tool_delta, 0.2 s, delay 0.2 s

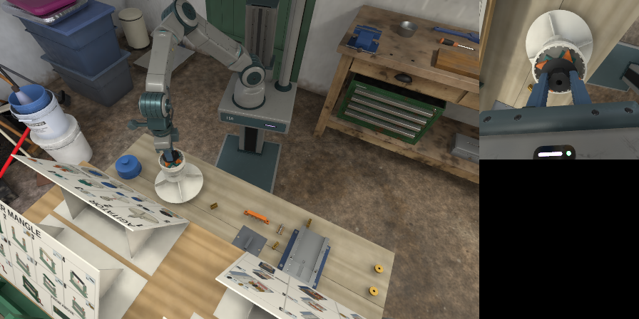R -233 743 565, 0 100 0, -9 0 100, 31. Camera 956, 1 81 59, 100 -2 0

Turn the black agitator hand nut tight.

R500499499501500597470
